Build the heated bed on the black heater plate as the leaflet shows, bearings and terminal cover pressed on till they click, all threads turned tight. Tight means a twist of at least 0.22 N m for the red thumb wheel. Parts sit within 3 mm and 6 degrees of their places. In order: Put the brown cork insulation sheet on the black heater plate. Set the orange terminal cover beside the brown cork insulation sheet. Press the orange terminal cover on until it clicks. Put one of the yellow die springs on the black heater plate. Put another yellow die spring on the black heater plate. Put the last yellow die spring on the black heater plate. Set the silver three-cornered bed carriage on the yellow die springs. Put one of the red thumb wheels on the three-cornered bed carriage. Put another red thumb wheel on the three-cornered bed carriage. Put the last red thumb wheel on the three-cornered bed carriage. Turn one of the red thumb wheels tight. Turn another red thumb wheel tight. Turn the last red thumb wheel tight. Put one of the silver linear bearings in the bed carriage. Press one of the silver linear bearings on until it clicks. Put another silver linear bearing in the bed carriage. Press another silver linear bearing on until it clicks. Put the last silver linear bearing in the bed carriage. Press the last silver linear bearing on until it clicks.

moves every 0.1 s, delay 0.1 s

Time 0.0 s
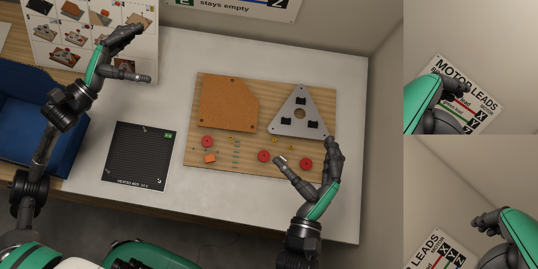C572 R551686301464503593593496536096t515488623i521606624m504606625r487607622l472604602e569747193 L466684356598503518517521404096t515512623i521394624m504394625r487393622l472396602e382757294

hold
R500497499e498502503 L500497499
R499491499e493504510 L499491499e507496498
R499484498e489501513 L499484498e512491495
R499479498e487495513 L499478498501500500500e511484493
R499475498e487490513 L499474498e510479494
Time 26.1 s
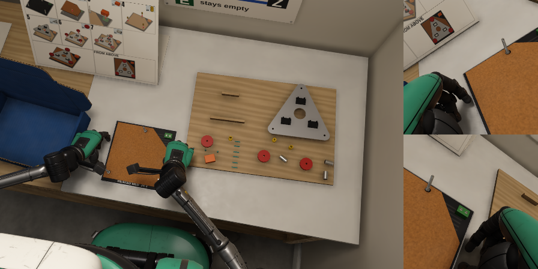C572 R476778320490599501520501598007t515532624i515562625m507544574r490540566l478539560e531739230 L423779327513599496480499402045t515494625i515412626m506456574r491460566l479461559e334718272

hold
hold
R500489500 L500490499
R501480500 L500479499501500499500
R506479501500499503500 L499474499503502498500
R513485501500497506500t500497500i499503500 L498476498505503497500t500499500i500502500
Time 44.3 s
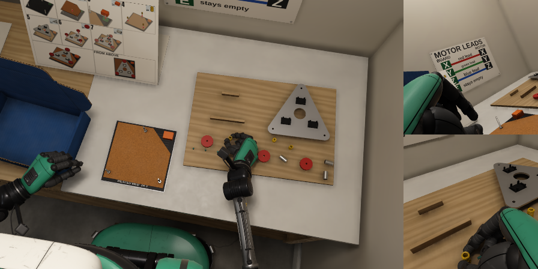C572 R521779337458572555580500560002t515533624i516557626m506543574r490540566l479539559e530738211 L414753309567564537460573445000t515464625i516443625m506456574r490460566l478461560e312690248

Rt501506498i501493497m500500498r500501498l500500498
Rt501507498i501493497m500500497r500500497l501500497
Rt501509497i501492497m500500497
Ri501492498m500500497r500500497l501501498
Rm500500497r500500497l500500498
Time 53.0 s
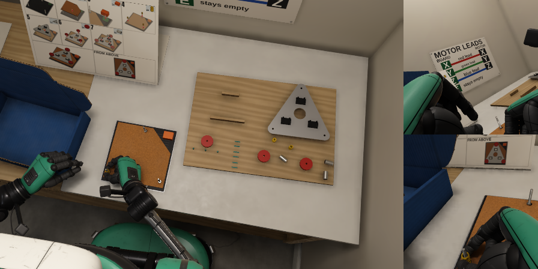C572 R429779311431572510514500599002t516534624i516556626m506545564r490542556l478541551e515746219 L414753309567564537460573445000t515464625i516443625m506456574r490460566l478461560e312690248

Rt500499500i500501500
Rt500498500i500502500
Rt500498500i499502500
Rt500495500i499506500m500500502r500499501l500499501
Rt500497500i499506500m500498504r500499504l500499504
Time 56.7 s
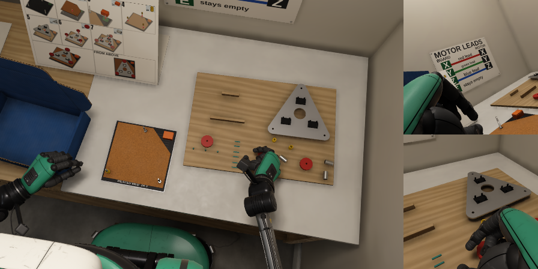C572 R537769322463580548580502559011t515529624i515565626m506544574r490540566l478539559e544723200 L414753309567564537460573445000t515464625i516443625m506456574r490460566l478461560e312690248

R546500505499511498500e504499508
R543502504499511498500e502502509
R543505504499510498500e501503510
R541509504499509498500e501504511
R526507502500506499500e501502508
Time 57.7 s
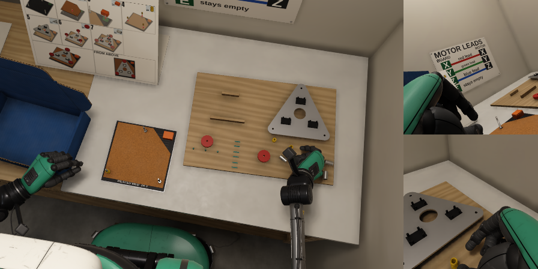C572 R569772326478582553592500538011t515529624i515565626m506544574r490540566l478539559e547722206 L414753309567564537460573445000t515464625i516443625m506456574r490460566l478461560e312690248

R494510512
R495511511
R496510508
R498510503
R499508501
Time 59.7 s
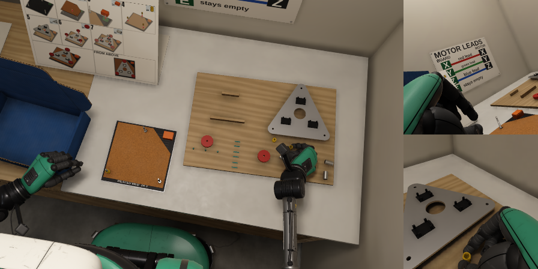C572 R567779330478582553592500538001t515534624i516556625m507544572r490540564l479539557e544727211 L414753309567564537460573445000t515464625i516443625m506456574r490460566l478461560e312690248

Rm500500497r500500497l500500498
Rm500500497l500500498
R500498500m500500497r500500497l500500498
R497487500500499500500
R492476501500497500500m500500497r500501497l500501498
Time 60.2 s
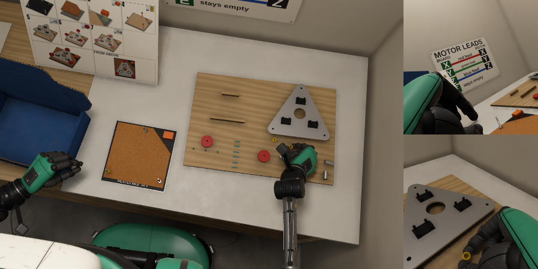C572 R567778330478582553592500538001t515534624i516556626m506544567r490540560l479540554e544727211 L414753309567564537460573445000t515464625i516443625m506456574r490460566l478461560e312690248

R476476503500494500500e508490497
R459482505500491500500
R453490506499489500500t500509498m500501498r500501499l500501499
R453496506499489500500
R452499507500489500500e498505505
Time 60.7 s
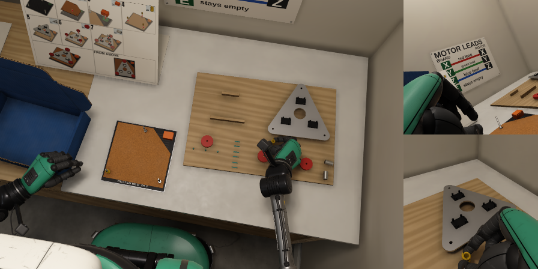C572 R550769332471582549586500551001t515534624i516556626m506545564r490541557l478541552e546725210 L414753309567564537460573445000t515464625i516443625m506456574r490460566l478461560e312690248

R450500506500489500500e497506507
R448500506500489500500e495508508
R448499507501489501500e493509510
R448500507500489501500e491510512
R448500506500489500500e490511514
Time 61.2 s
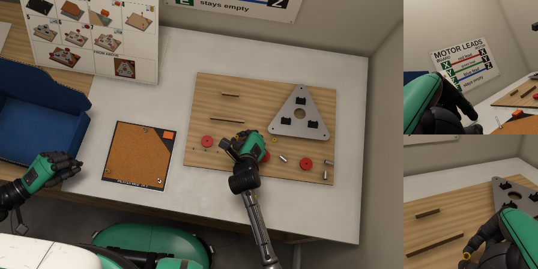C572 R522769335462582543575500567001t515534625i516556626m506545564r490542557l478542552e544729214 L414753309567564537460573445000t515464625i516443625m506456574r490460566l478461560e312690248

R448499506500489500500e489511515
R448500506500489500500e488512516
R448499507500489500500e487512518
R448500507500489501500e485512519
R448500507500489501500e483511519
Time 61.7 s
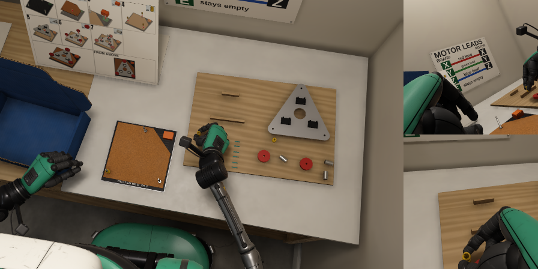C572 R494769338455582534560500580001t515534625i516556626m506545564r490542557l478542552e537735223 L414753309567564537460573445000t515464625i516443625m506456574r490460566l478461560e312690248

R448500506500489500500e482511520
R448499506500489500500e481510521
R450499506500490500500e480509521
R456499506500491501500e482507519
R465500505500493501500e485505516
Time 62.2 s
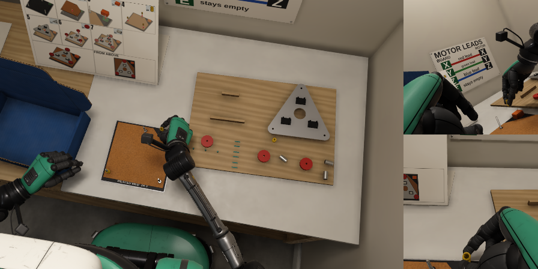C572 R465769341448582524542500591001t515534625i516556626m506545564r490542557l478542552e525742236 L414753309567564537460573445000t515464625i516443625m506456574r490460566l478461560e312690248

R480499502500496500500
R493499500
hold
R501500500
hold
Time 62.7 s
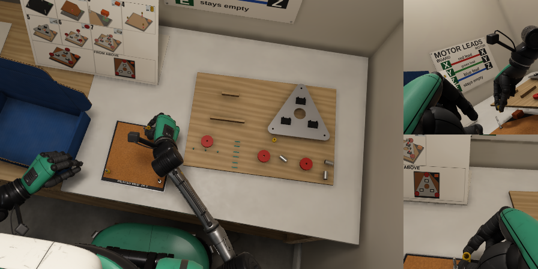C572 R459769342447582522539500592001t515534625i516556626m506545564r490542557l478542552e523742238 L414753309567564537460573445000t515464625i516443625m506456574r490460566l478461560e312690248

hold
R499500500
R497500501
R495500502
R494500503
R494500503
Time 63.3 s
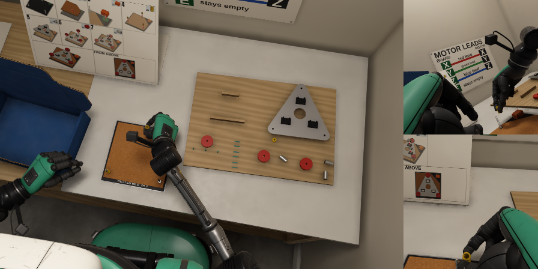C572 R458769343447582522539500592001t515534625i516556626m506545564r490542557l478542552e522743239 L414753309567564537460573445000t515464625i516443625m506456574r490460566l478461560e312690248

R495499503t502509497r499501499
R496499503
R495500503
R495501502
R497501501
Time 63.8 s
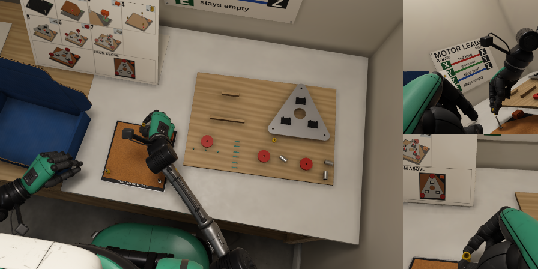C572 R455769344447582522539500592001t516534624i516556626m506545564r490543556l478542552e519743241 L414753309567564537460573445000t515464625i516443625m506456574r490460566l478461560e312690248

R499501501
R499501500
R500502500
R500502500
R500502500
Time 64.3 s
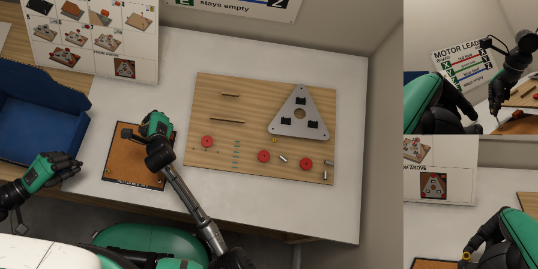C572 R455770345447582522539500592001t516534624i516556626m506545564r490543556l478542552e518743241 L414753309567564537460573445000t515464625i516443625m506456574r490460566l478461560e312690248

R500502499
R500502499
R500503500
R500504500
R500505500t500509498
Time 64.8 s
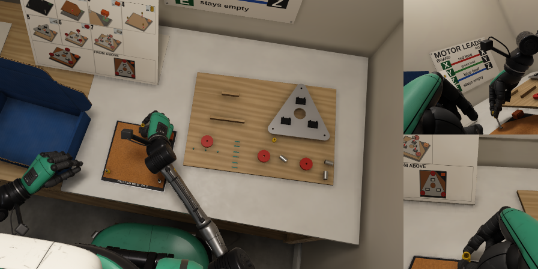C572 R455771345447582522539500592001t516534624i516556626m506545564r490543556l478542552e518744241 L414753309567564537460573445000t515464625i516443625m506456574r490460566l478461560e312690248

R500505500
R500505500
R500505500
R500505500
R500505500
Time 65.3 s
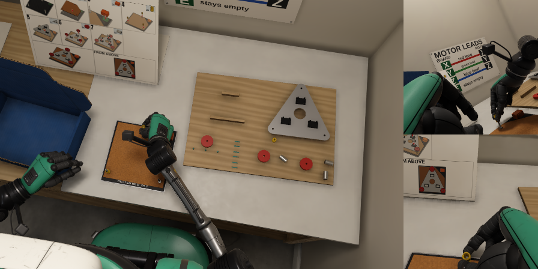C572 R455774345447582522539500592001t515534625i516556626m506545564r490543556l478542552e518744240 L414753309567564537460573445000t515464625i516443625m506456574r490460566l478461560e312690248

R500505500
R500505500
R500505500
R500505500
R500505500
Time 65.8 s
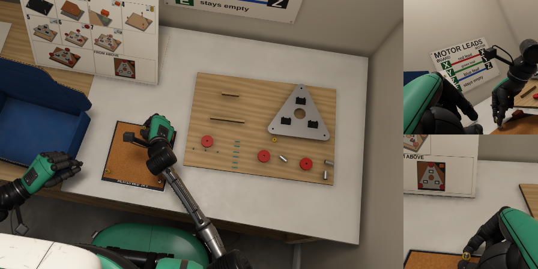C572 R455777345447582522539500592001t515534625i516556626m506545564r490543556l478542552e517744240 L414753309567564537460573445000t515464625i516443625m506456574r490460566l478461560e312690248

R500505500t500508497i501493498
R500504500t500503499i500497499
Rt500499500i500501500
Rt500499500
Rt500498500i500502500
